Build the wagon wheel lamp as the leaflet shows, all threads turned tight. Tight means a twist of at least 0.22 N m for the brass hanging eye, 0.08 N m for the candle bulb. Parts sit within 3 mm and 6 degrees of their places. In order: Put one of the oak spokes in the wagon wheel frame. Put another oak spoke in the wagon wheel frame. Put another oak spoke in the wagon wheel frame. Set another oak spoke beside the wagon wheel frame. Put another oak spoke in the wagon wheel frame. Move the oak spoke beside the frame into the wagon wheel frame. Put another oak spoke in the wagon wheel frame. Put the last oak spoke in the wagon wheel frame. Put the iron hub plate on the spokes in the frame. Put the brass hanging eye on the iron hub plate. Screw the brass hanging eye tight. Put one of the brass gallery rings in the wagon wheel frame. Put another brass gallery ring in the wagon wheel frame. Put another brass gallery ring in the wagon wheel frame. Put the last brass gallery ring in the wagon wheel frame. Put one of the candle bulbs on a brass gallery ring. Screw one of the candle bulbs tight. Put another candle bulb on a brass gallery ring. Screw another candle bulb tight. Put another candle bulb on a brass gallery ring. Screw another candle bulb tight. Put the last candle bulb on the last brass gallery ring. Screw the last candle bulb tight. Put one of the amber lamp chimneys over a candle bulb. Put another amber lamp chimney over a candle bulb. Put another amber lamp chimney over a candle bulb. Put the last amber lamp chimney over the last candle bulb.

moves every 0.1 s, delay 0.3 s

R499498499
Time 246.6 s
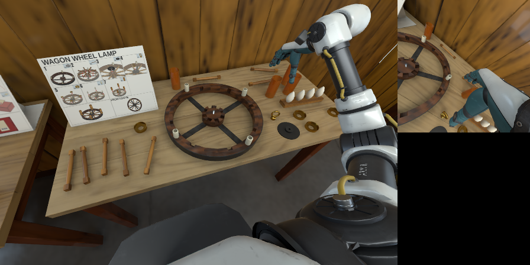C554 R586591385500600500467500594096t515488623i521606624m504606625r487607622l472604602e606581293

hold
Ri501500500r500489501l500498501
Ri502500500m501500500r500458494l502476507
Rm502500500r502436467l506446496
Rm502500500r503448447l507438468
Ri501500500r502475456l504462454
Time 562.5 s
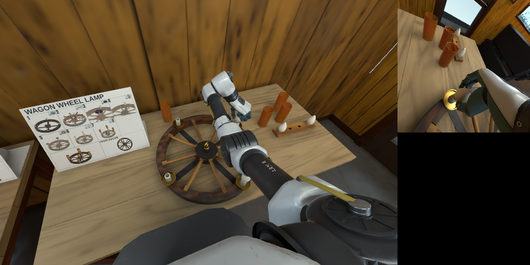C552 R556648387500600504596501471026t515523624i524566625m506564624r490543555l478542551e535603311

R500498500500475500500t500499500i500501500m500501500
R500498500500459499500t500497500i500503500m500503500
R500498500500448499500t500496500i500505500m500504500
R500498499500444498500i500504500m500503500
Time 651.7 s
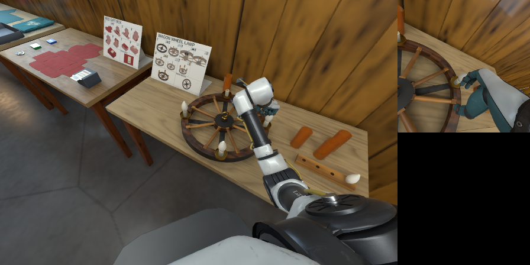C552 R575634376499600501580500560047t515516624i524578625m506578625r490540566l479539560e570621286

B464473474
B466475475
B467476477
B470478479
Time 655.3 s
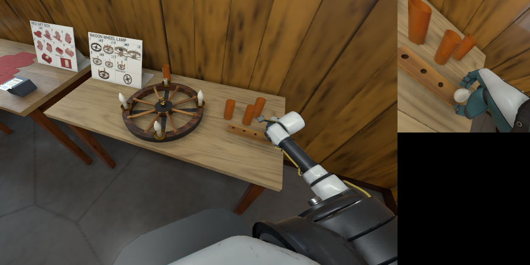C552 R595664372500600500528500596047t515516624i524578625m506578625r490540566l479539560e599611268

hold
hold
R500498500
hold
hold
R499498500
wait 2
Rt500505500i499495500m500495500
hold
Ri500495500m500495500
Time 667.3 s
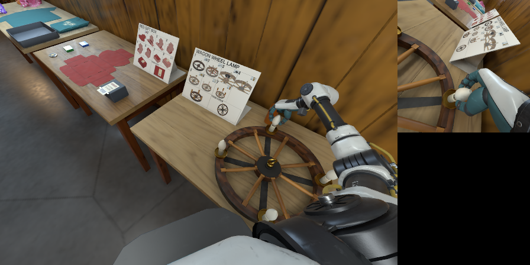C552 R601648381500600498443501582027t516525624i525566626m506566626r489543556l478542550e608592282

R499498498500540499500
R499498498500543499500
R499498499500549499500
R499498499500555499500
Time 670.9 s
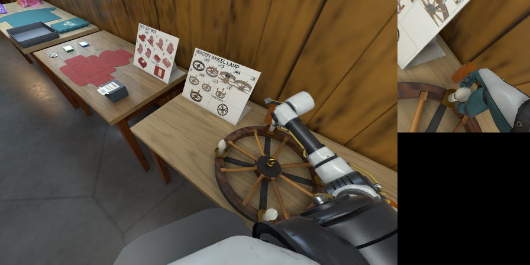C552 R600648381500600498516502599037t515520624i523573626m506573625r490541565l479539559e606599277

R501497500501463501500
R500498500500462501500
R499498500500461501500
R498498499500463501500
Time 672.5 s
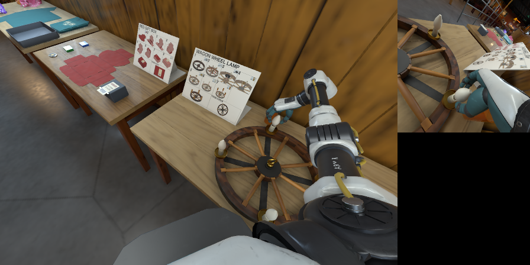C552 R600648381500600499405500531037t515520624i523573626m506573625r490540566l478539559e590588306

R500498497500513499500t500505500i500494500m500495500
R500498497500522499500t500499500m500495500
R499498497500528500500i500499499m500495500
R499498498500530500500t501504499i500496499m500499500
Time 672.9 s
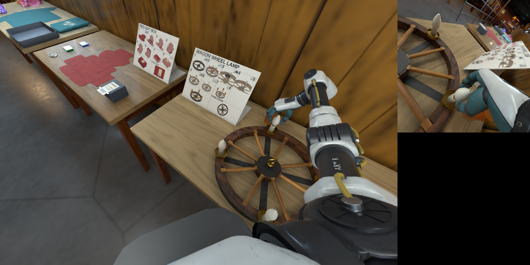C552 R601648381500600498407500536030t515523625i524568626m506569625r490540566l478539559e593590302

R500498498500533500500t501510498i499494498m500497498r500500498l500500499
R500498498500536499500t501515497i499492498m500495497r500500497l501500497
R500498499501537499500t501515497i499491498m500493497
R499498499501537499500r500500497l501501497
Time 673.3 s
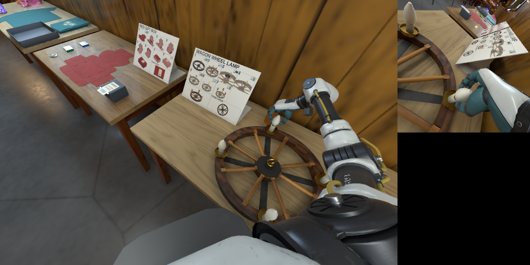C552 R600648381500600498426501568029t515523624i524567626m506567626r490540566l478539559e604593288

R499498499501537500500r500500497l501501497
R499498499500539500500t502513497
R500498499500541499500r500500497l500500498
R500498499500544499500
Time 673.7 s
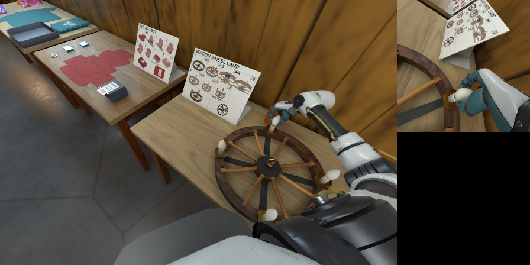C552 R600648381500600498468502595026t514525624i525566626m507567625r490540562l479539556e610594278

R500498499500548498500t503513497r500501497l500500498
R500498499500552498500
R500498499500555498500
R500498499499556499500r499501499l500501499
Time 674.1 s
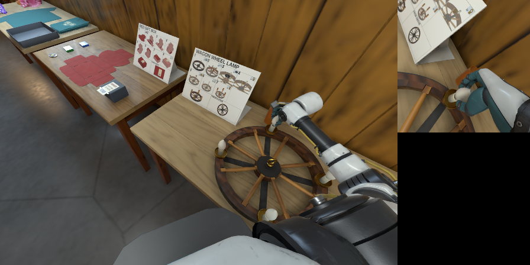C552 R600648381499600498517502599026t514525624i525566626m507567625r490540559l479540554e606601276

R500498499499555499500
R500498499499554498500
R500498498499553498500r500501499l500501499
R500498498499552499500
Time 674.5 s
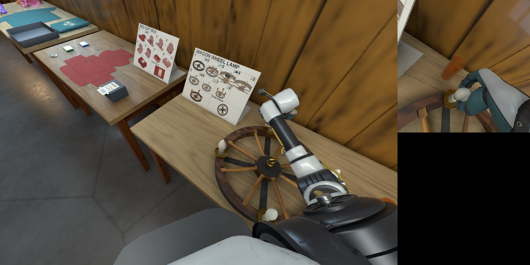C552 R601648381499600499579501562026t516525624i525566626m507567625r490541557l479540552e586614285

R499498498499545499500t501514497i498492498m499495499r500501499
R499498498499536499500t500511498i498494498m500497499r500501499
R500498498500530499500m500497499
R500498498500527499500
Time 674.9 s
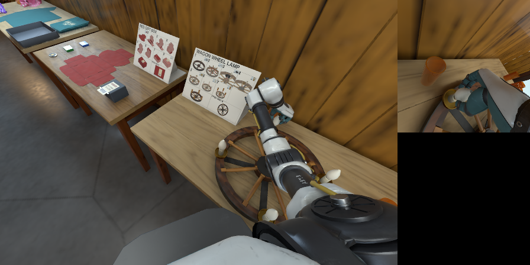C552 R601648380499600499599501484026t516524624i525565626m507566625r490542556l478541551e565606306

R499498497500518499500
hold
R499498497500502500500
hold
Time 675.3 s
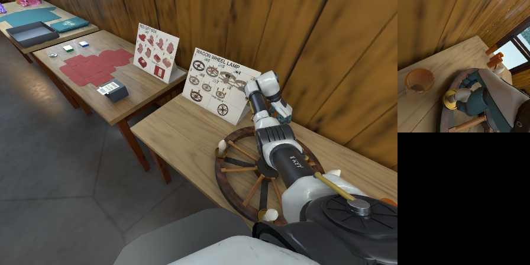C552 R601648381499600499584500446027t514524624i524566625m506567625r490543556l478542551e559594317

hold
R499498498500497500500t501506499i499496499m500498499
R500498498500493500500t500501500i500499500m500499500
R500498498500483500500t500498500i500502500m500502500
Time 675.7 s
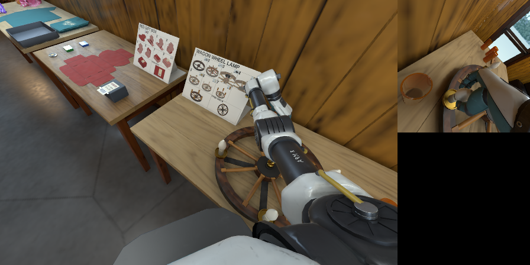C552 R601648380499600499582500443027t515524624i524566625m506567625r490543556l478542551e558593317

R500498498500473500500t500496500i500504500m500504500
R499498498500468500500t500496500i500505500m500505500
R499497498500462500500
R499498499501454501500t500499500i500503500r500499502l500499501
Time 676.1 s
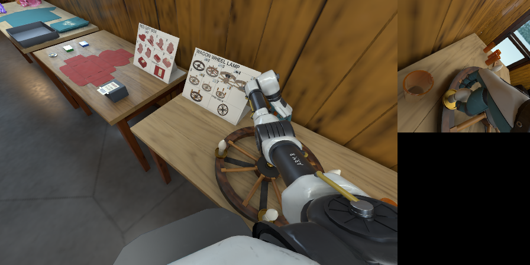C552 R601648380499600499588500452029t515523625i524567626m506568625r490543556l478542551e560598314

R499498499501448501500t500501500m500501500r500497503l501497503
R499498499500445501500r500498506l501498505
R499498499500446501500r500499504
R499498500501446501500r500500503
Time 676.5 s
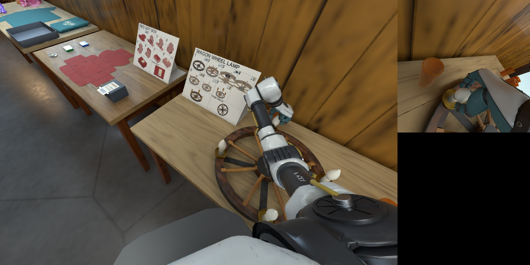C552 R601648380500600499599501512038t515520625i524572626m506572625r490542557l478541551e573613295

R498497500501445501500r500500502l500501503
R498497499500446502500r500500502
R498497499500450502500r500500502l500500503
R499497500501454502500r500500502
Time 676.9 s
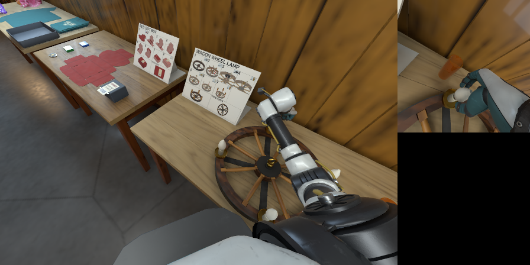C552 R601649381500600498564501577037t515521625i524573626m506573625r490541562l479539556e594610280

R499497501501457502500r500500502
R500497501501460502500r500500502
R501498500500462501500
R501498500500463501500
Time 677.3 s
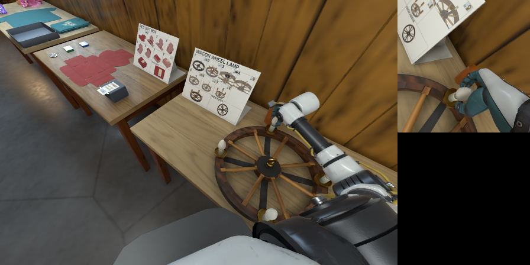C552 R600648380500600498501502600037t515521625i524573626m506573625r490540564l478539559e608597277

R500498500500462501500
R499497500501461501500
R498497499501463501500
R498498498501469501500
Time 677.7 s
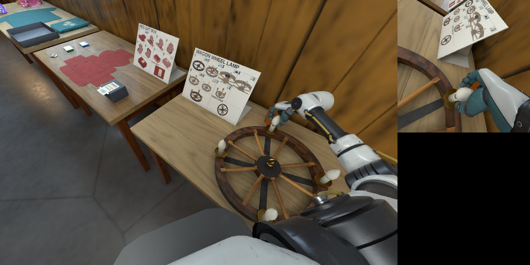C552 R601649381500600498450502587037t515521625i524573626m506573625r490540566l478539559e607593283

R498498498500474500500
R499498498500476500500
R499498498500477500500
R498498498500485500500
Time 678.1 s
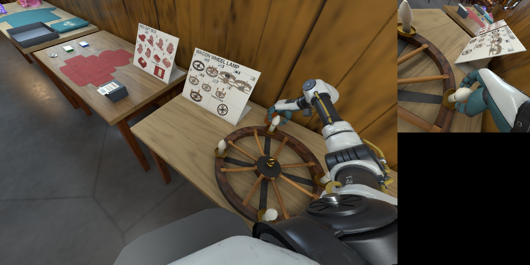C552 R601648380499600499416500555037t515521625i524573626m506573625r490540566l478539559e598593296

hold
R499498496500499499500
R499497496
hold
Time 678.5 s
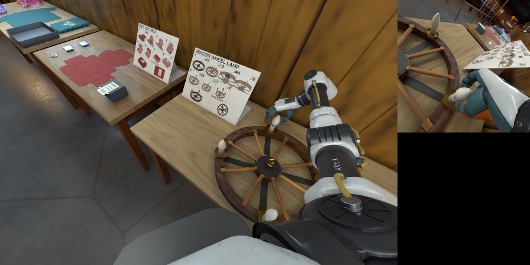C552 R600648381499600499405499532037t515521625i524573626m506573625r490540566l478539559e589588307

hold
R499498498500503500500t500506500i500494500m500495500
R499498498500507500500
R500498498500516499500t500506500i500494500m500495500
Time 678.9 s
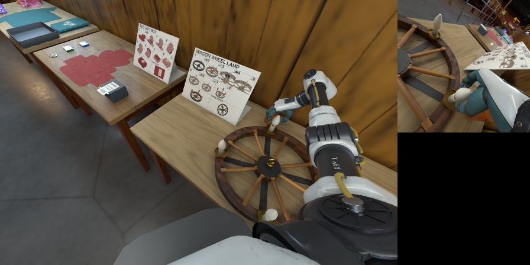C552 R600648381500600499405500532037t515521625i524573626m506573625r490540566l478539559e589588306

R499497498500524499500t500500499i500494500m500494500
R499498497500529499500i500499500
R499498497501532500500t501505499i499497499m500499499
R499498498501534500500t502512498i499496498m500497498r500500499l501500499
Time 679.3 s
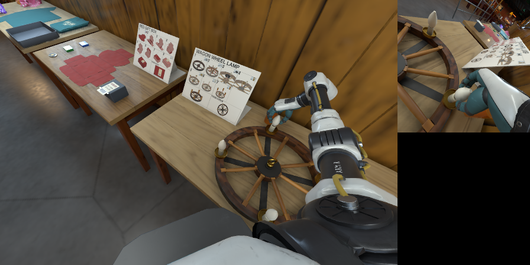C552 R601648381500600498411501545029t514524625i524568626m506568626r490540566l478539559e597593297

R499498498500536500500t502517497i499493498m500494497r500500497l501500497
R499498499500537500500t502516496i499492498m500492497
R499498500501538499500i499491498r500500497
R499498500501537499500r500500497l500500498
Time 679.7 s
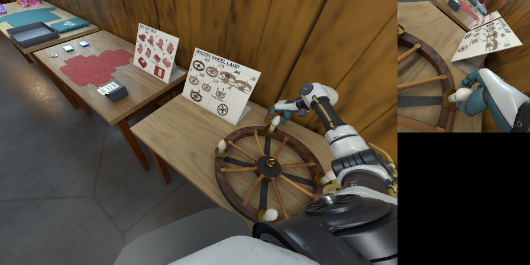C552 R601648380500600498434501576028t514525624i524567626m506568626r490540566l479539559e605593286

R499498500501539499500l500500498
R499498500500543499500i498492498r500500497l500501498
R500498500500546499500
R500498500500550499500t503514497r500501497l500501498
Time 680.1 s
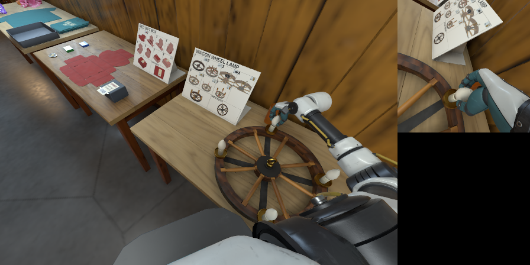C552 R600649381500600498486502599026t514526624i525567626m507568625r490540561l479540556e609596277

R500498500500553498500
R501498500499555498500
R501498499499556498500r499501498l500501498
R500498499499555498500
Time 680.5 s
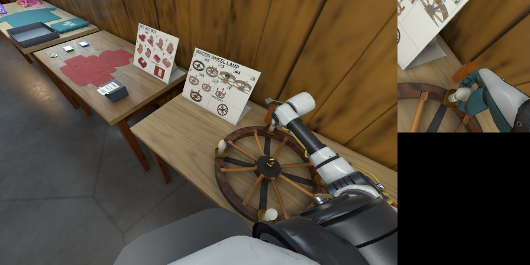C552 R600649381499600499540502592026t514526624i524567626m507568625r490540559l479541554e600606278

R500498499499554498500
R500498499499553498500t501514497i499493499m499494498r500502499
R500498498499550498500t501516496i499493498
R500498498499542499500t502516496
